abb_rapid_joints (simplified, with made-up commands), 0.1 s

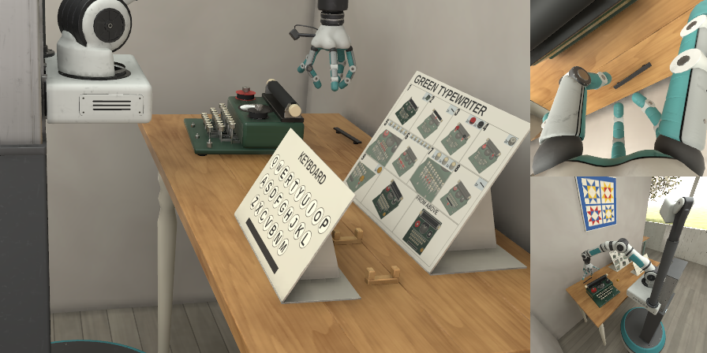R joints -24 45 73 -2 60 21, 672 263 155, 5 -1 -100, 100 7 5, 46, tips 0 -31 147, 112 -36 130, 18 25 147, -18 25 147, -113 -37 129. Torso joints 669. Base. Camera -42 -1616 580, 27 91 -33, 96 -26 7
MoveAbsJ [-23.8,44.5,73.0,-1.9,59.6,20.7], v10, fine, tool0;
g_MoveTo 46.0;
Set_thumb [0.0,-31.0,146.9];
Set_index [111.8,-36.2,130.2];
Set_middle [18.4,25.0,146.6];
Set_ring [-18.1,25.0,146.6];
Set_little [-112.5,-36.5,129.3];
Set_torso [668.7];
Set_base [0.0,0.0,0.0];

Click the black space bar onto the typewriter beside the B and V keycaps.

MoveAbsJ [-22.2,55.3,59.1,-1.0,63.8,17.2], v600, fine, tool0;
Set_thumb [0.0,-31.1,146.9];
Set_index [113.5,-36.8,128.4];
Set_middle [18.5,25.0,146.5];
Set_ring [-17.8,24.3,146.7];
Set_little [-112.8,-36.3,128.9];
